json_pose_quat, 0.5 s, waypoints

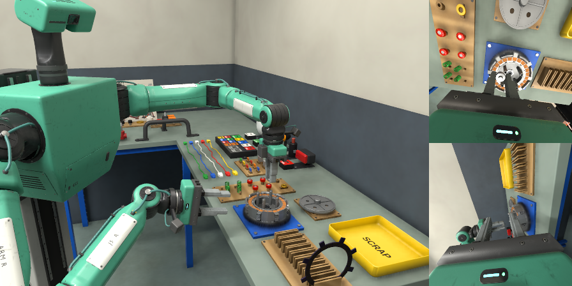R 535 5 148, 85 50 -16, -14 -8 -99, 40. L 638 238 131, 0 0 -100, 52 -86 0, 21. Base. Camera 714 -750 585, -25 91 -33, 97 26 0
{"right": {"position": [0.535, 0.005, 0.148], "rotation": [0.562, -0.663, 0.377, -0.321], "gripper": 0.040}, "left": {"position": [0.638, 0.238, 0.131], "rotation": [0.001, -0.964, -0.268, 0.001], "gripper": 0.021}, "base": [0.000, 0.000, 0.000]}

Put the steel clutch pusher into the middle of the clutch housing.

{"right": {"position": [0.535, 0.004, 0.147]}, "left": {"position": [0.635, 0.193, 0.082], "rotation": [-0.001, -0.964, -0.267, 0.001], "gripper": 0.015}}
